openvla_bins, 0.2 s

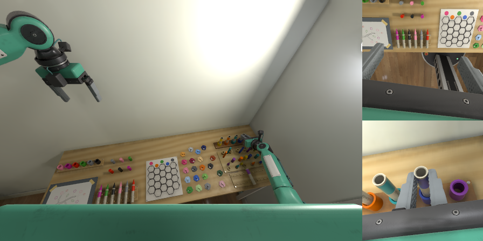R 474 117 963, -14 -30 94, 99 -14 10, 18. L -366 -83 470, 0 65 76, 100 0 0, 110. Base. Head 0 49. Camera 902, 0 -65 -76

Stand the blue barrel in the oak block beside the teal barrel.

128 128 128 128 128 128 71 128 128 128 128 128 128 255 128 128 128 128 128
